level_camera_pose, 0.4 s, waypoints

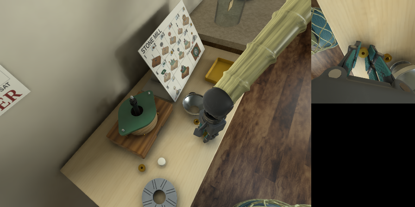R 133 654 288, 0 100 1, -42 -1 91, 23. Camera 675, -9 82 57, 99 12 0
R533663322500600501458499591023

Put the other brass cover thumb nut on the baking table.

R533664322500600501458499591037
